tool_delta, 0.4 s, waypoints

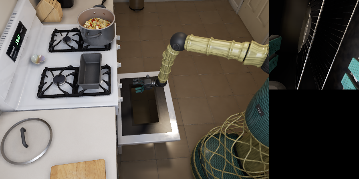R 25 1363 1015, -98 21 -6, 21 98 1, 112. Camera 1628, 2 81 59, 100 -2 0

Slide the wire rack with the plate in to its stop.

R500500490500500500499
